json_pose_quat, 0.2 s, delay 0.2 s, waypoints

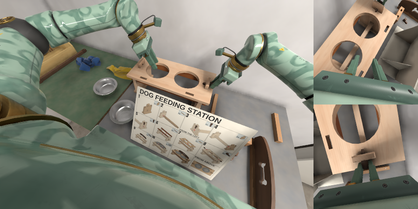R 578 -69 183, -1 27 -96, 100 1 -1, 17. L 503 220 263, 14 -45 -88, -94 -33 2, 38. Base. Camera 124 29 573, 48 23 -84, 43 -90 0
{"right": {"position": [0.578, -0.069, 0.183], "rotation": [0.099, -0.698, -0.703, -0.092], "gripper": 0.017}, "left": {"position": [0.503, 0.220, 0.263], "rotation": [0.148, 0.794, -0.557, 0.194], "gripper": 0.038}, "base": [0.000, 0.000, 0.000]}

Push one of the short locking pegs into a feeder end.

{"right": {"position": [0.578, -0.067, 0.182], "rotation": [0.097, -0.696, -0.706, -0.088], "gripper": 0.040}, "left": {"position": [0.503, 0.221, 0.263], "rotation": [0.148, 0.795, -0.553, 0.201]}, "base": [0.000, 0.000, 0.001]}
